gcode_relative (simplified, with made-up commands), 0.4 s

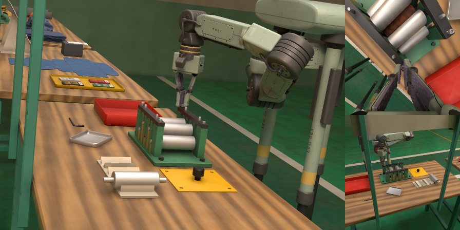R 496 -32 134, 0 0 -100, 72 -70 0, 5. Base. Camera 1220 1562 474, -39 -90 -22, -92 37 13

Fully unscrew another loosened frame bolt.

G91 G1 X0.0 Y-0.6 Z0.2 A0.0 B-0.2 C29.2 S13.4
